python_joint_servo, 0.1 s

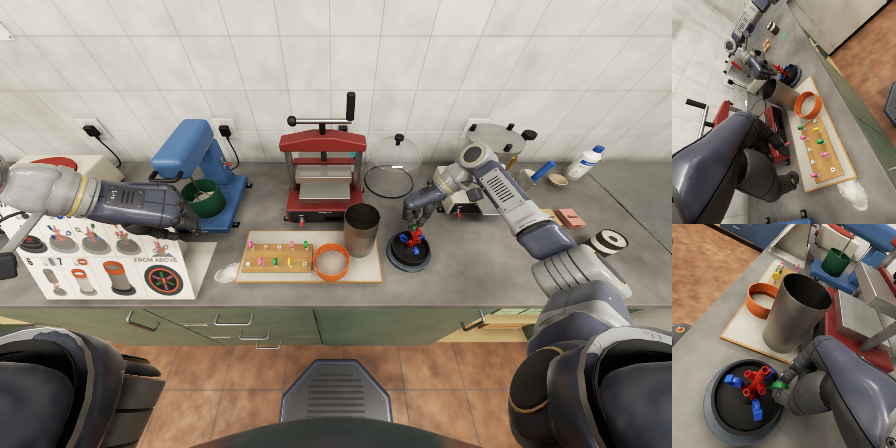R joints 44 66 -70 58 97 -93 -67, 508 -231 103, -24 -1 -97, 12 99 -3, 0, tips 15 39 124, 17 52 126, 6 43 67, -10 41 60, -22 40 54. L joints 84 69 -51 114 108 -100 -52, 351 290 291, 24 5 -97, -20 98 0, 12, tips 15 -28 124, 15 -66 125, 7 -43 74, -10 -40 66, -21 -39 59. Torso joints 668. Base. Head 0 53. Camera 108 0 642, 61 0 -80, 0 -100 0
right.servo_j([0.762, 1.154, -1.228, 1.015, 1.689, -1.625, -1.171])
right.gripper.move(0.000)
right.move_thumb(0.015, 0.039, 0.124)
right.move_index(0.017, 0.052, 0.126)
right.move_middle(0.006, 0.043, 0.067)
right.move_ring(-0.010, 0.041, 0.060)
right.move_little(-0.022, 0.040, 0.054)
left.servo_j([1.470, 1.197, -0.885, 1.994, 1.882, -1.753, -0.906])
left.gripper.move(0.012)
left.move_thumb(0.015, -0.028, 0.124)
left.move_index(0.015, -0.066, 0.125)
left.move_middle(0.007, -0.043, 0.074)
left.move_ring(-0.010, -0.040, 0.066)
left.move_little(-0.021, -0.039, 0.059)
torso.move(0.668)
base.move(0.000, 0.000, 0.000)
head.move(0.000, 0.918)

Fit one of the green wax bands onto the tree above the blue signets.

right.servo_j([0.758, 1.149, -1.232, 1.006, 1.689, -1.633, -1.169])
right.move_thumb(0.016, 0.046, 0.122)
right.move_index(0.017, 0.045, 0.124)
right.move_little(-0.021, 0.040, 0.054)
left.gripper.move(0.013)
head.move(-0.001, 0.917)
